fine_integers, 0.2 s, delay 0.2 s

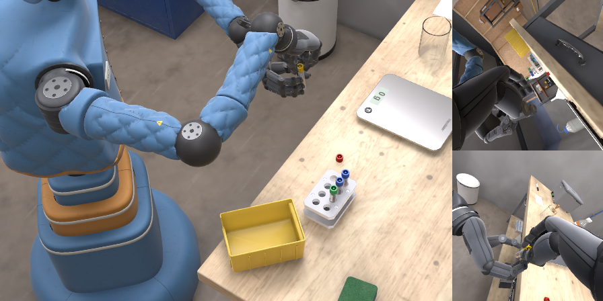R 602 -150 133, 0 0 -100, 88 48 0, 6, tips 17 35 123, 24 55 124, 6 59 123, -14 43 56. L 607 -151 79, 85 -53 0, 53 85 0, 29, tips 17 -24 123, 26 -70 125, 6 -70 125, -15 -70 121. Camera 314 -1375 1409, 5 62 -78, 98 -17 -7
60166,-15015,13296,-16084,-26966,-3,573,1663,3501,12341,2427,5545,12361,560,5904,12324,-1354,4253,5609,60697,-15120,7931,4371,15264,-4390,2926,1667,-2406,12318,2559,-6969,12465,560,-6995,12463,-1467,-7036,12111

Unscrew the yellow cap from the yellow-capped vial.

60144,-14979,13497,-16081,-26966,-7,0,1959,6400,11051,2324,4505,11958,560,4013,11239,-1341,4238,5626,60198,-14697,7979,4371,15263,-4390,2947,1654,-2407,12318,2521,-6965,12466,560,-7037,12463,-1504,-7041,12109
